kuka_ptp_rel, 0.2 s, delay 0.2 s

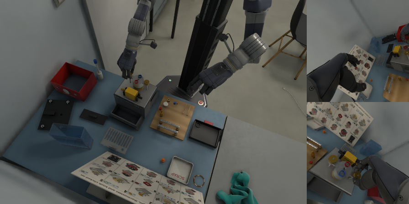R joints 41 21 -72 92 10 -63 18, 495 -79 224, 0 0 -100, 96 28 0, 16, tips 14 31 124, 24 60 125, 7 65 125, -9 40 58, -21 40 52. L joints 74 24 -52 119 47 -83 -20, 457 271 413, 25 -9 -97, -91 33 -26, 64, tips 15 -7 125, 24 -86 126, 7 -86 126, -10 -41 66, -21 -39 59. Torso joints 809. Base. Camera 898 403 1068, -38 -30 -88, -67 74 4

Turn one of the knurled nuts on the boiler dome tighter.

R: PTP_REL {A1 -0.05, A2 -0.02, A3 0.01, A4 0.02, A5 -0.06, A6 -0.03, A7 0.04}
R: GRIP(0.8)
R: SET_little({little_x -0.3, little_y 0.9, little_z -0.6})
L: PTP_REL {A1 0.06, A2 -0.02, A3 0.03, A4 -0.01, A5 0.06, A6 -0.01, A7 -0.07}
